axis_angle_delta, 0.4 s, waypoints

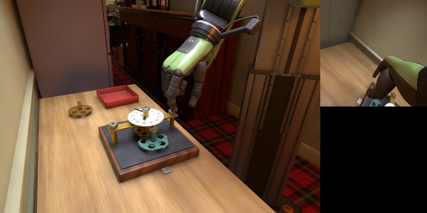R 437 -293 228, 0 0 -100, 81 -59 0, 23, tips 15 20 124, 15 73 125, 6 44 75, -10 41 66. Base. Camera 850 -211 430, -85 -28 -44, -32 95 1

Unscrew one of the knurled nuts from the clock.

position: 0.0 0.0 0.1; gripper: 2.3; thumb: 0.0 0.0 0.0; index: 0.0 0.0 0.0; middle: 0.0 -0.1 0.0; ring: 0.0 0.0 0.0
base: 0.0 0.0 -12.5
